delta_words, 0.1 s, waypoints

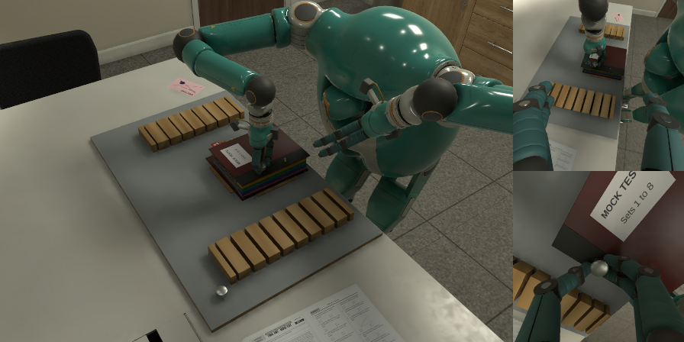R 9 852 966, 1 100 1, 31 -1 95, 15, tips 0 -17 145, 12 15 146, -12 14 146. L 186 619 805, -49 70 52, 73 1 68, 126, tips 0 75 145, 12 -74 147, -12 -74 147. Base. Camera 947, 0 67 74, 100 0 0

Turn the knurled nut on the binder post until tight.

R tipaway 1 cw 51 close 15t500527486i500479491m500482492 L up 1 away 1 cw 1 B499500500
